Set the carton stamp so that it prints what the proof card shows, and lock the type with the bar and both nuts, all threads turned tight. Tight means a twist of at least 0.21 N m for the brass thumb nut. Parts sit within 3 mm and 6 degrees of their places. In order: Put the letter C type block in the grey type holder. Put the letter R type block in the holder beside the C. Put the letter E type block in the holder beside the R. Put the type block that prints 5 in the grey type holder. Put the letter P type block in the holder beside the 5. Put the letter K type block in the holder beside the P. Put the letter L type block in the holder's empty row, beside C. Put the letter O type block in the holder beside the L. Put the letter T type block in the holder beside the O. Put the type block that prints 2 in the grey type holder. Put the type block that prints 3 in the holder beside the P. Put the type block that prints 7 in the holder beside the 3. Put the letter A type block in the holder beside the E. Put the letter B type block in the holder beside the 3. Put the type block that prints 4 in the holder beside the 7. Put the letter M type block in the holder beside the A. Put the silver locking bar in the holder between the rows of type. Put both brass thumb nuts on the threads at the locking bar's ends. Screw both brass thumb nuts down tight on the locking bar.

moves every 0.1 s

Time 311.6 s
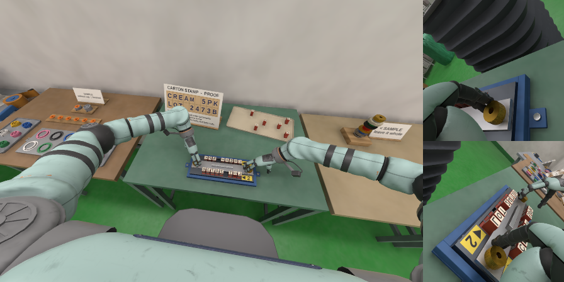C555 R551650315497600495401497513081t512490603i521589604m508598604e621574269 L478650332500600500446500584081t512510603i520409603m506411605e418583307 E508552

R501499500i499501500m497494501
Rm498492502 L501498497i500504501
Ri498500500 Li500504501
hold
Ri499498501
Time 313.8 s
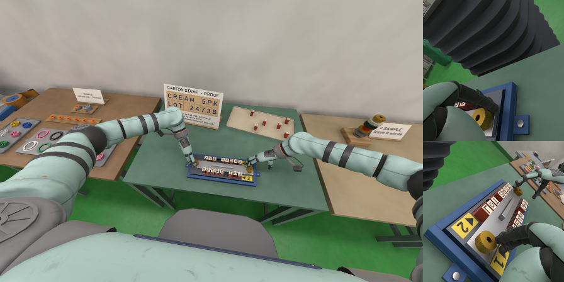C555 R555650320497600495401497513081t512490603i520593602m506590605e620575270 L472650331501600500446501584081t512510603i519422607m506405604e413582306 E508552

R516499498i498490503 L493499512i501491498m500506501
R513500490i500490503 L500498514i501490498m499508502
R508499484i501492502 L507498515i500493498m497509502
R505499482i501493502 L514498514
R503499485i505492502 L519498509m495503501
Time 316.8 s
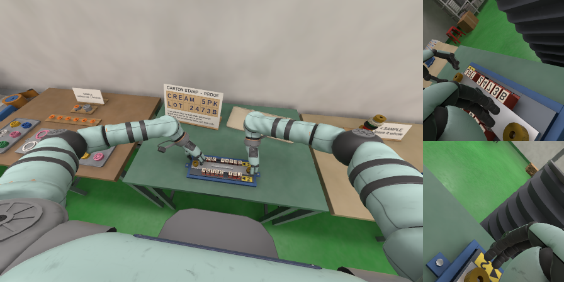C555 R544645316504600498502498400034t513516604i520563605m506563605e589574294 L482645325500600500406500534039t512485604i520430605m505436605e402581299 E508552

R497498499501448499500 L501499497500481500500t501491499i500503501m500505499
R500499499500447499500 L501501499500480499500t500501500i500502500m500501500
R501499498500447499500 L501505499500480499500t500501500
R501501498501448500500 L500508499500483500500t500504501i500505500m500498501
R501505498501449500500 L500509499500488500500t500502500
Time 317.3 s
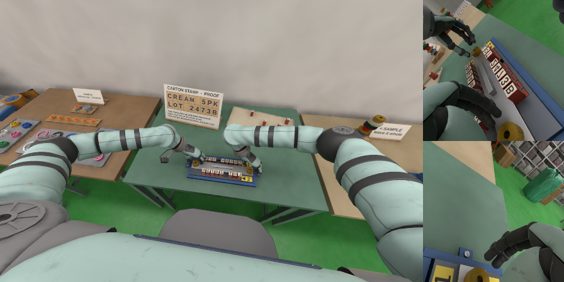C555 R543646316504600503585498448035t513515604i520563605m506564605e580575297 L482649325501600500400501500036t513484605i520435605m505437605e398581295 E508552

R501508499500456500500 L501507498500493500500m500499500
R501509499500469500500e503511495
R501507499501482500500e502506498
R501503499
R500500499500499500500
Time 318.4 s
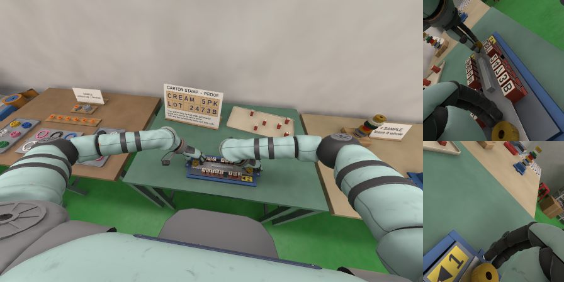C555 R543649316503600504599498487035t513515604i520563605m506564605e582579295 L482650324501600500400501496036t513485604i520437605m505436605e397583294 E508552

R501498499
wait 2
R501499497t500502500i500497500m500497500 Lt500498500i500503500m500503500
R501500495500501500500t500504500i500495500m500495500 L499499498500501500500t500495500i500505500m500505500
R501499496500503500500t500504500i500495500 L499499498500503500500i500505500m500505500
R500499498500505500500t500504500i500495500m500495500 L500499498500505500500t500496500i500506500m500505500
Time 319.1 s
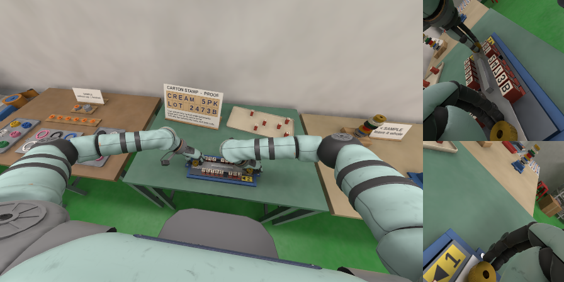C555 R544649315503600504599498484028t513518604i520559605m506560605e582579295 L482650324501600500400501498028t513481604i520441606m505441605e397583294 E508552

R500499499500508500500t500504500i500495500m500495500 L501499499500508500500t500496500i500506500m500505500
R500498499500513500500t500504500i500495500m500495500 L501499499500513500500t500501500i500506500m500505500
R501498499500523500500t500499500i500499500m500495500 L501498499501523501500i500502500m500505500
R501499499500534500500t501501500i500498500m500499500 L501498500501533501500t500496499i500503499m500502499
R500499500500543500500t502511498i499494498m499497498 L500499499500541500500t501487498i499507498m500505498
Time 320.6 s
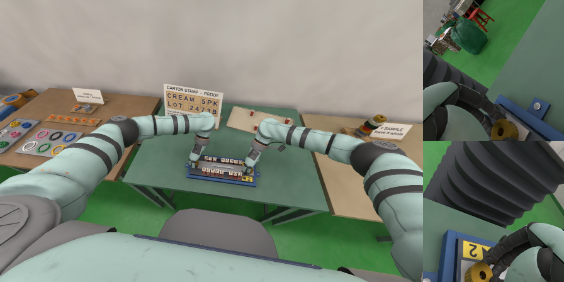C555 R542650315502600494428497431000t502538598i519551605m504547603e600577287 L482650324501600499544501590018t519477604i521445606m503448605e436581312 E508552

hold
R505498499500501500500 Lt491481494
hold
Lt490481493
Rt511507498 Lt493486496i498511497m501505498
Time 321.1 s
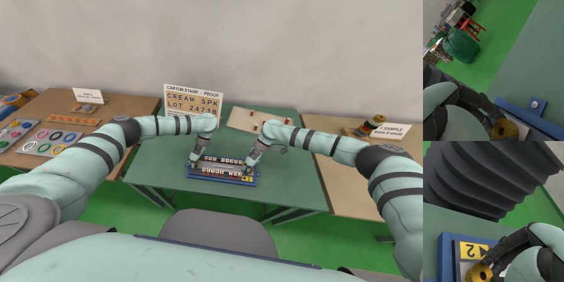C555 R542649315501600494424496435000t501540599i520551606m505548604e601578286 L483650324501600498549501587017t520477604i521445606m503449604e437581313 E508552

R505499499501499499500t512500500i499493497m500498498 Lt497495499i499504499m501502499
R505499499501498499500t509487504i500504499m500508501 L497498501501499501500t500501500i500499500m500499500
R505499499501497499500t507477505i500512500m501514502 L497498501501498501500t500501500i500499500m500498500
R505498499501495499500t508474506i500512500m501515502 L497499500501495501500t500502500i500499500m500498500
R505499498501491500500t510470506i500509500 L498499500501488501500t500502500i500498500m500498500
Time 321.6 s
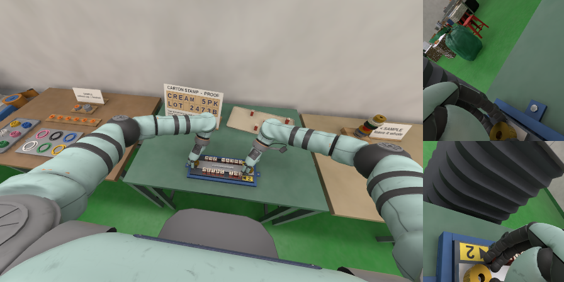C555 R542649316501600494426497432010t501536599i520561605m506558605e601577286 L482650324500600499546501589022t520479604i521443606m503446605e436581313 E508552

R506500499500485500500t513468505i500503500m500507500 L500499500501483500500t499506500i500494500m500494500
R505503498500472499500t516472503 L501499499501488500500t496506500i500493499m501490499
R501500498500460500500t509493500m499500500 Lt495504500m502491499
R499498498500461500500t500506500m500499500 L500498499500499500500t495502500m502496500
R498497498501469499500t497510500 Lt496501500i499500500
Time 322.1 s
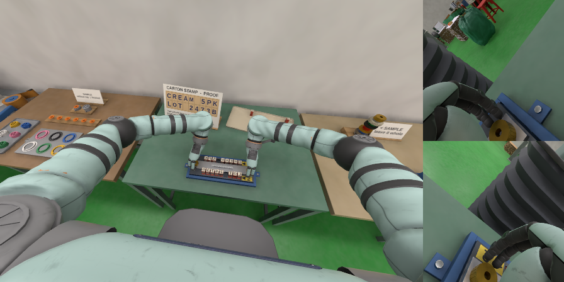C555 R543650315504600496476497403042t515509604i520564605m505564605e590577292 L482650324500600500530500595036t515485604i521436605m505436605e433581312 E508552

R499498498501482499500
R500498499500493500500t498504500
hold
hold
Rt500502500i500497500m500497500 L500499498500501500500t500497500i500502500m501502500
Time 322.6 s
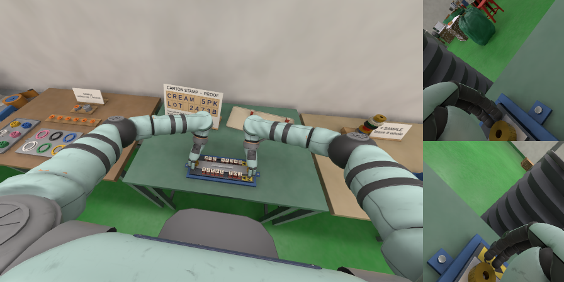C555 R543649315504600497487497401036t513515604i520564605m506563605e587577293 L482650324500600500530500595036t513485604i520437605m505436605e433581312 E508552

R500500499500501500500t500504500i500495500m500495500 L500499497t500495500i500505500m501504500
R500499499500503500500t500504500i500495500 L500499497500502500500m500504500
R500499499501505500500t500504500i500495500m500495500 L500499498500505500500t499496500i500504500m500504500
R500499499501509500500t500504500i500495500m500495500e504497499 L500498499500509500500t499501500i500504500m500504500
R501498499500514500500t500504500i500495500m500495500 L500498499500513500500i500504500m500504500
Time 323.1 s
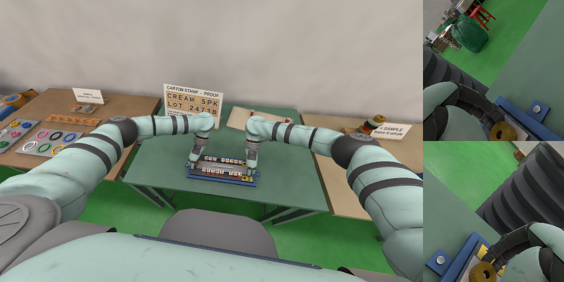C555 R543650316504600497476498403024t512519604i520556606m506556605e589577293 L482650324500600499540500591026t513482604i520443605m506442605e434581312 E508552

R501498499500523500500t500499500i500495500m500495500 L501499499500523500500i500504500m500504500
R501499499500533500500t501500500i500499500m500499500 L501499499500534500500t500501500i500504500m500504500
R501499500500544500500t501510498i499496498m499497498 L501498499501544500500i500501500m500504500
R501499500500551500500t502518495i498492497m499492496 L501498499501550500500i500499500m500502500
R501498500500546501500t503523493i498488496m499489495 L500499500501546501500t501491499i500505499m500503499
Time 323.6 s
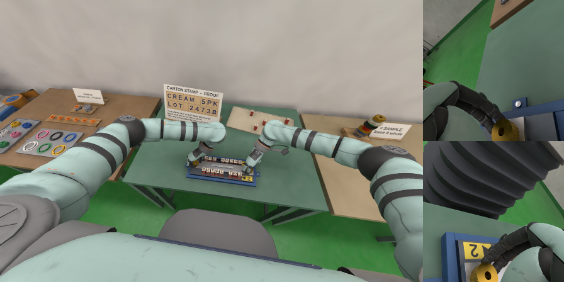C555 R543650316502600495421498438020t510521604i520554605m505554605e602578285 L482650324500600499588500547025t513483604i520443606m505447605e440581313 E508552

R501498500500536501500e525497481 L500499501500536501500t501483496i499511497m500506497
R500498500500521500500t508521494m500489496 L500498501500521500500t502478493i498514495m500510495
R500498501500508500500t511521494 Lt501482494
Rt513521494m499488495 Lt501481494i498515496m499511496
Li498515496
Rt511516496i498492497m499490496 Lt501486496i499512497m500508497
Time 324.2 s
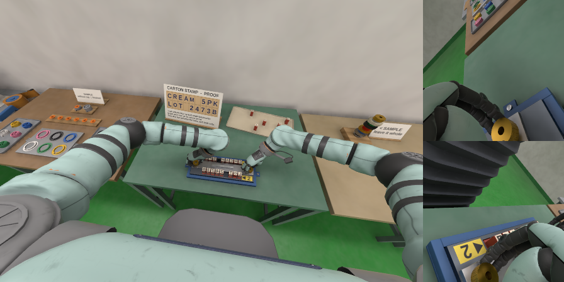C555 R544650316500600494405498468018t505523603i521553605m505555605e609577280 L482650324499600499599501514018t513477604i520444606m505448605e440582313 E508552

Rt504505499i499497499m500496499 Lt500495499i499504499m501502499
Rt500499500i500501500m501500500 L500499501501498500500t500501500i500499500m501499500
Rt500499500i500501500m500501500 L500499502501497500500t500501500i500499500m500498500
R500497500t500498500i500501500m500502500 L500499501500495500500t500502499i500498499m500498499
R500486499t500498500i500502500m500502500 L500499500500491500500t500502500i500498499m500498499
R501473498t502494500i499506499m500505499 L499498500500486499500t500506500i500494499m500494499
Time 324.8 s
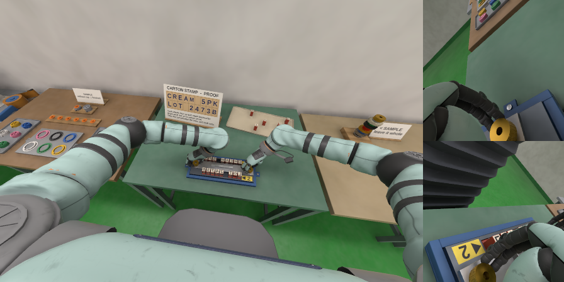C555 R544647316499600494405498469023t504521603i521556605m506558606e610575280 L482650324499600500598501522024t513479603i520441605m505443605e440582313 E508552

R508461494t505494501i499508500m500506500 L499498499500476499500m500492500
R516454488t506495501 L499499498500467500500m500493500
R525455483t505498501m499502500 L499498498500460500500t500502501m500497501
R531460480t503499500 L499498499500455500500
R527468482t502500500 L499498499500454500500
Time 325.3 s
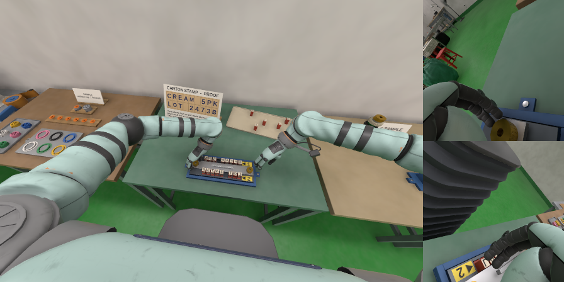C555 R554626310499600495405498469036t511515604i520563605m505564605e622561271 L482650324500600500564501576037t513485604i520436605m505436605e438580313 E508552

R520477486 L498499499500454500500
R510487493t501500500 L498499499500454499500
R502495498 L498499499500454499500
R499498499500500500500 L498499499500454500500
L499499499500455500500
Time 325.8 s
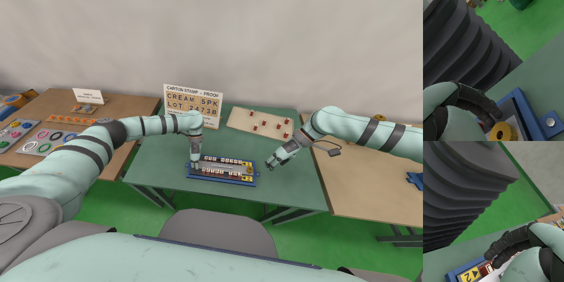C555 R560620306499600495405498469036t512515604i520563605m505564605e626556265 L482650324500600500482500598036t513485605i520436605m505436605e424581310 E508552

L499499499500461499500
L499498498500471499500
L499498498500484499500
hold
hold
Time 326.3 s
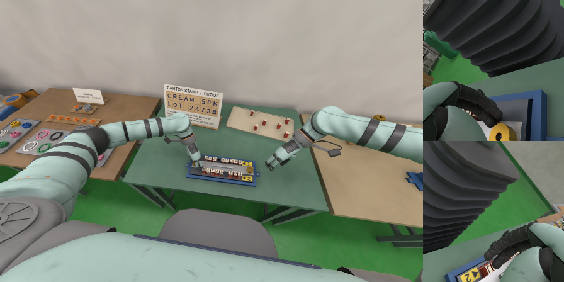C555 R560620306499600495405498469036t512515604i520563605m505564605e626556266 L482650324500600499440501580036t513485605i520436605m505436605e414583306 E508552

hold
hold
R499499499
R498499499
L499499499
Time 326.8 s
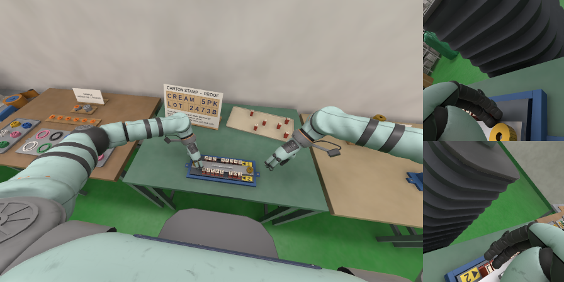C555 R559620306499600495405498469036t512515604i520563605m505564605e626556266 L482650324501600499441501581036t513485605i520436605m505436605e414583305 E508552

hold
hold
L500498500t500496500i500502501m500503500
L501498500501501500500t500494500i500504501m500505500
L501498500501503500500t500494500i500505500m500505500
L500499500500505500500t500495500i500506500m500506500
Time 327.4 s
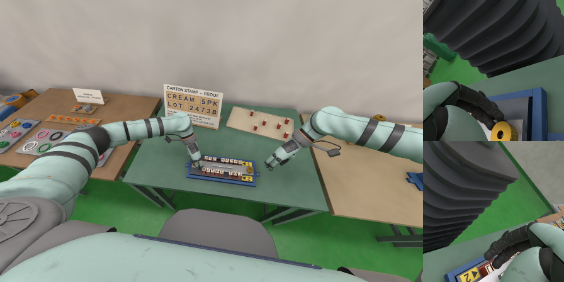C555 R559620306499600495405498469036t512515604i520563605m505564605e626556266 L482650324501600500443500582027t513480605i520440606m505441605e414583306 E508552

L499499499500508500500t499500500i500506500m500506500
L499498499500513500500i500506500m500506500
L500498499500523500500i500506500m500501500
L500499499500533501500t500498499i500503499m500502499
L500499500500541501500t501489498i499504499m500505498
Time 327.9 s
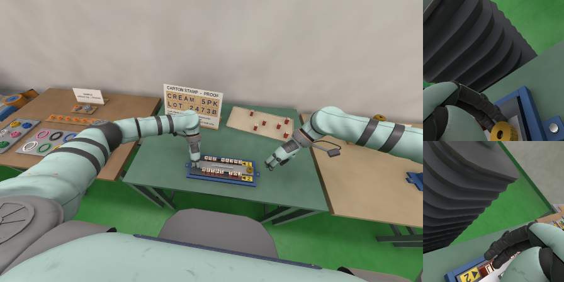C555 R559620306499600495405498469036t512515604i520563605m505564605e626556266 L482650324500600499483501599023t513481605i521446606m505446605e423582309 E508552

L500499500500546500500t502480494i498508497m500509496
L499499500501548500500t502475492i498512496m499511495
R499498499 L499498500501548500500t500478492i498514495
L498498500501541501500t496479493m500509496
L498498500500531500500t492481493i497517494
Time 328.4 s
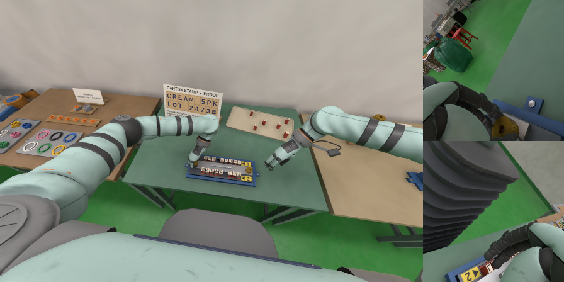C555 R559620306499600495405498469036t512515604i520563605m505564605e625556266 L482650324500600499561501579016t523475604i520443606m504450604e437581313 E508552

L498498501500518500500t489481493
Lt486482493i498518494m501506497
L497498502501502500500
Lt484482493
Lt490486496i499514496m501504498
Lt495496499i500505499m501501499
Lt500501500i500499500m500499500
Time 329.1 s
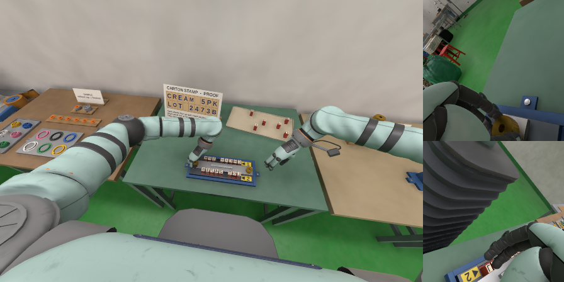C555 R559620307499600495405498469036t512515604i520563605m505564605e625556266 L482650324500600499569501572016t524475603i520442606m503450604e439581314 E508552

Lt500502500m500498500
Lt499502500i499499500m500498500
Lt499503500i499499500m500497500
Lt498506500i500496499m500492500
Lt494507501i500495499m501486500
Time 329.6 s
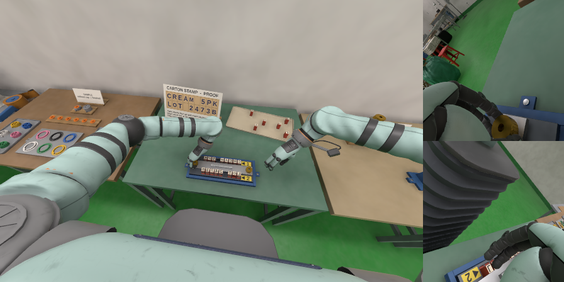C555 R559620306499600495405497469036t512515604i520563605m505564605e625556266 L482650324500600499570501572022t524478603i519438606m503448605e439580313 E508552

Lt492506501i501497499m501487500
Lt492504501i501500500m503494500
Lm502500500
Lt497501500i500501500
L499496498
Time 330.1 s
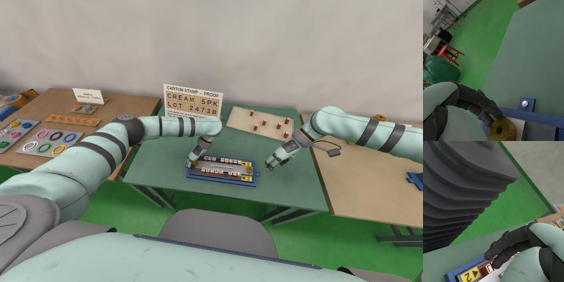C555 R559620306499600495405498469036t512515604i520563605m505564605e626556266 L482650324500600499569501572037t514485605i520436605m505436605e439580313 E508552

L499486499t499500500
L497474499
L489462496
L479455494
L469455491
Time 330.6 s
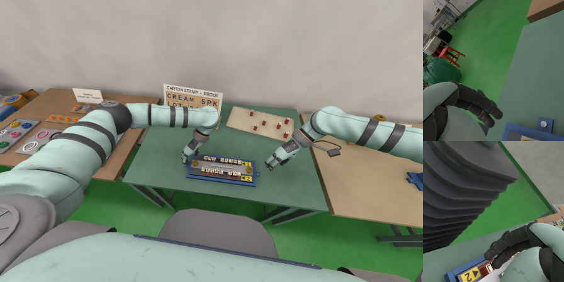C555 R559620306499600495405497469036t512515604i520563605m505564605e626556265 L477635323500600500569500572036t513485605i520436605m505436605e431568316 E508552

L464460489
L468468490
L475477493
L486487496
hold
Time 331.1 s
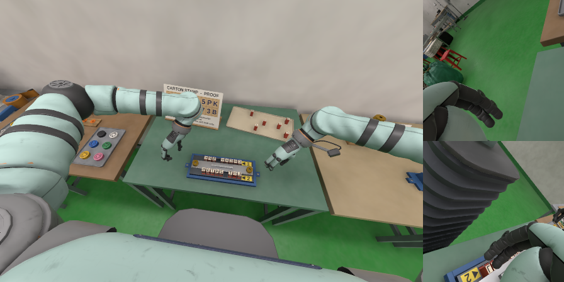C555 R560620306499600495405498469036t512515604i520563605m505564605e626556266 L464620319500600500569500572036t513485605i520436605m505436605e416555315 E508552

hold
hold
hold
hold
hold
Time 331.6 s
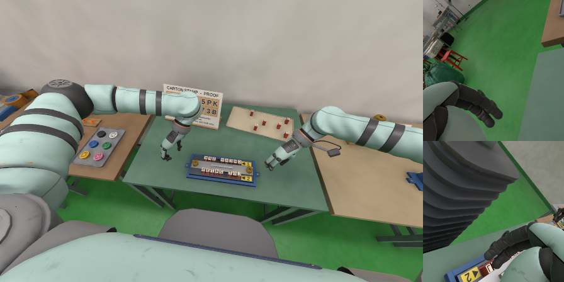C555 R559620306499600495405498469036t512515604i520563605m505564605e626556266 L464620319500600499569501572036t513485605i520436605m505436605e416555314 E508552

hold
hold
hold
hold
hold
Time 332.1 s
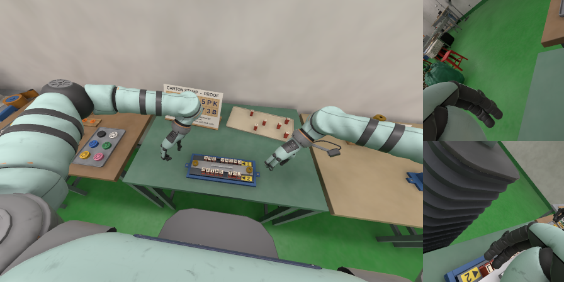C555 R559620306499600495405498469036t512515604i520563605m505564605e626556266 L464620319500600499569501572036t513485605i520436605m505436605e416555314 E508552

done
